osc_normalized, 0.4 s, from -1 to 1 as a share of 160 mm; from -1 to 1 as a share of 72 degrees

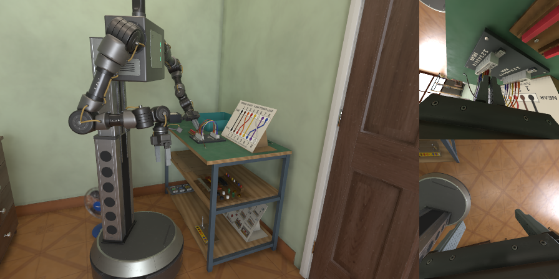R 224 -274 860, 11 -19 -98, 56 -80 22, 110. L 318 384 860, 50 -47 -73, 68 73 0, 5. Base. Camera 459 -1265 1265, -3 96 -28, 100 5 5

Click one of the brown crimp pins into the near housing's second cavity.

[0.000, 0.000, 0.000, 0.000, 0.000, 0.000, -1.00, -0.001, -0.002, -0.053, 0.000, 0.000, 0.000, 1.00, 0.000, 0.000, 0.000]
